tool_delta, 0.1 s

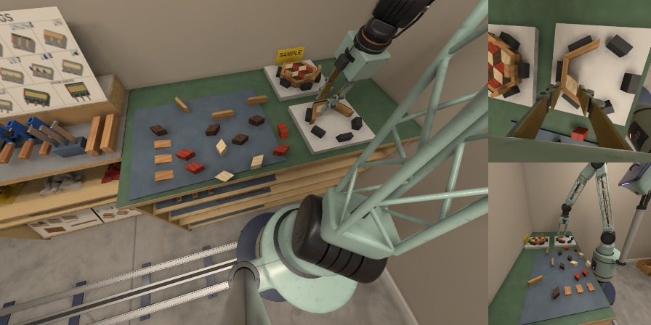R 340 471 562, -5 98 19, 24 19 -95, 47. Base. Head -15 61. Camera 574, 0 87 49, 100 0 0

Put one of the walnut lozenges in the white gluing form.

R499500500500500500500 B500516500
